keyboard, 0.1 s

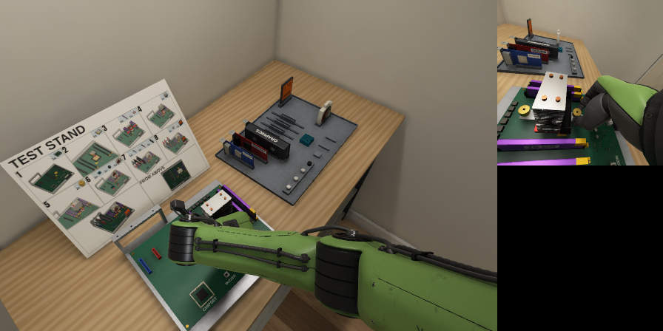R -45 671 332, -11 95 29, 91 -2 41, 4, tips 15 34 125, 16 61 125, 7 45 65, -10 42 58. Base. Camera 730, 0 78 63, 100 0 0

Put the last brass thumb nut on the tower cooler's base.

> thumb 0 -2 0 index 0 2 0
